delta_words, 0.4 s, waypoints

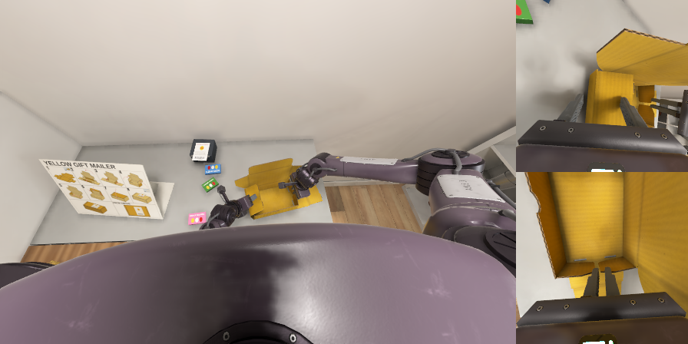R 176 774 310, -3 99 15, -26 -15 95, 10. L -49 748 252, 33 78 53, 84 -50 21, 68. Base. Camera 843, 0 88 47, 100 0 0

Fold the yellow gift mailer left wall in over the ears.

R right 1 down 11 near 1 tipnear 1 open 2 L right 26 down 28 away 19 tipaway 2 ccw 2 tipleft 10 close 17 B500500500
